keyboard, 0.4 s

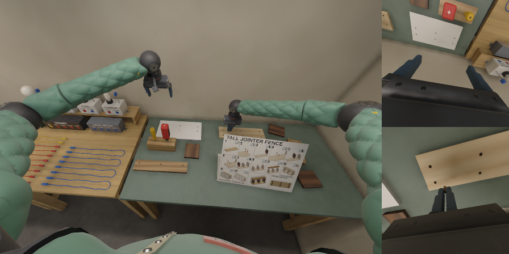R 276 769 676, 0 100 0, 100 0 -6, 6. L -169 464 667, 2 97 25, -100 0 7, 110. Base. Camera 857, 0 74 67, 100 0 0

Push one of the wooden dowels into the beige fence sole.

R> a25 f18 w4 x6 L> a1
